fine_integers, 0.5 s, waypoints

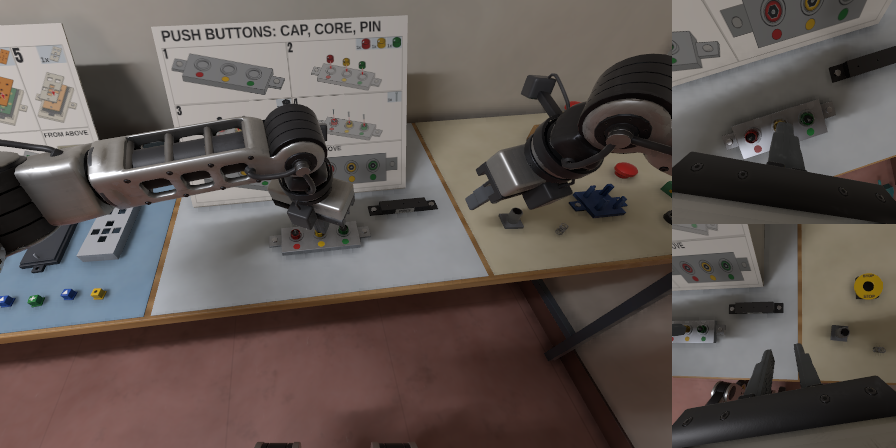R 442 -220 118, 39 13 -91, 34 -94 0, 29. L 456 24 39, 24 -10 -97, -39 -92 0, 0. Base. Head 0 50. Camera 117 0 444, 64 0 -77, 0 -100 0
44205,-21977,11756,-29624,-5125,-6373,2863,45621,2430,3867,30054,-6043,3928,0,0,0,0,3,8722

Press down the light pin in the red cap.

44237,-21967,11796,-29622,-5127,-6381,2863,45091,6394,4197,30049,-6033,3903,0,-1,-1,0,0,8720
